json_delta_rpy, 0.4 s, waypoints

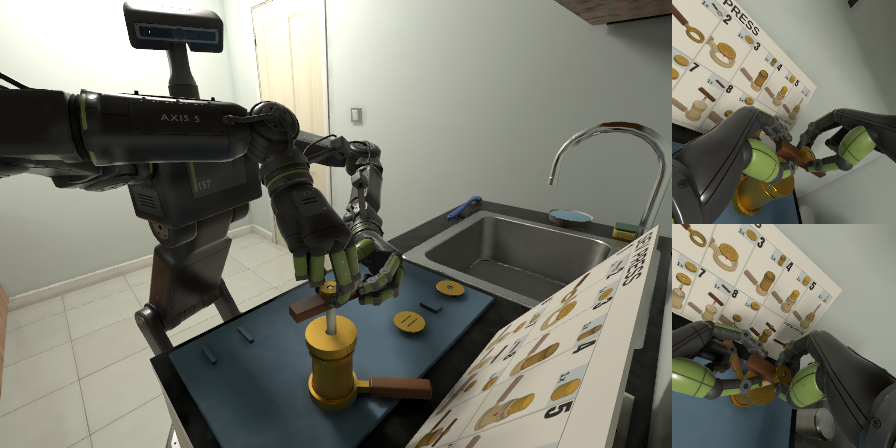R 551 -202 189, 3 -1 -100, 91 -41 3, 19, tips 11 30 124, 24 63 125, 8 63 124, -10 43 56, -22 42 51. L 564 -162 175, -8 -99 -14, -100 8 0, 26, tips 15 -26 125, 24 -67 125, 6 -68 125, -10 -40 66, -21 -39 59. Base. Camera 743 -488 420, -49 79 -37, 85 52 -3

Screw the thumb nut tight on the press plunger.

{"right": {"position": {"x": 0.9, "y": -0.5, "z": 0.6}, "rotation": {"roll": -0.4, "pitch": -0.1, "yaw": -4.0}, "grip": 0.04, "thumb": {"thumb_x": 11.5, "thumb_y": 35.6, "thumb_z": -16.0}, "index": {"index_x": -2.6, "index_y": -14.1, "index_z": -5.0}, "middle": {"middle_x": -1.9, "middle_y": -16.9, "middle_z": -7.9}, "ring": {"ring_x": -0.5, "ring_y": -0.5, "ring_z": -0.3}, "little": {"little_x": 0.4, "little_y": 0.0, "little_z": -0.1}}, "left": {"position": {"x": -0.9, "y": 0.1, "z": -0.3}, "rotation": {"roll": 0.0, "pitch": 0.1, "yaw": -0.1}, "grip": 0.24, "thumb": {"thumb_x": 0.2, "thumb_y": -0.1, "thumb_z": 0.0}, "index": {"index_x": -0.2, "index_y": 2.0, "index_z": -0.5}, "middle": {"middle_x": 1.0, "middle_y": 3.8, "middle_z": -0.8}, "ring": {"ring_x": -0.1, "ring_y": -0.3, "ring_z": -0.5}, "little": {"little_x": -0.1, "little_y": -0.4, "little_z": 0.3}}, "base": {"forward": 0.1, "left": -0.1, "turn_left": 0.0}}
